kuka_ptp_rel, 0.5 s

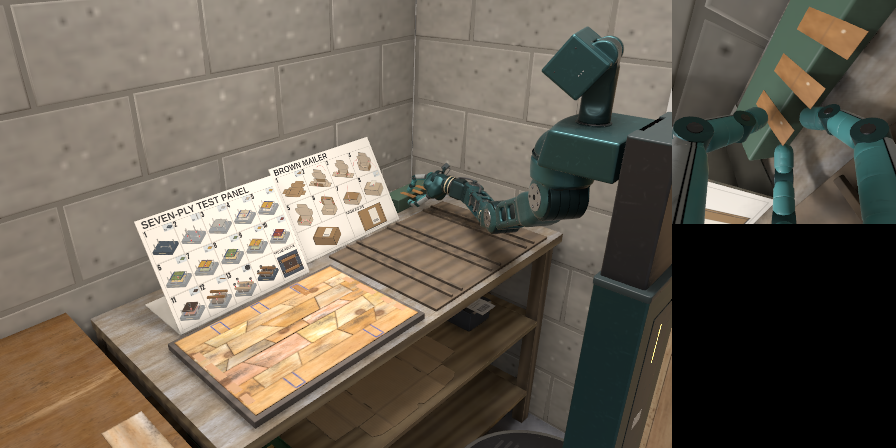R joints 38 51 38 -80 40 -98, 741 -336 52, 83 2 -56, -56 -1 -83, 34, tips 0 -25 152, 22 12 152, -22 13 153. Torso joints 515. Base. Camera -427 1156 867, 65 -62 -44, -70 -71 -3

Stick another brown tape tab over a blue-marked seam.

GRIP(22.6)
SET_thumb({thumb_x 0.0, thumb_y 4.9, thumb_z -0.2})
SET_index({index_x -6.5, index_y -3.5, index_z -0.7})
SET_middle({middle_x 6.7, middle_y -3.9, middle_z -0.8})
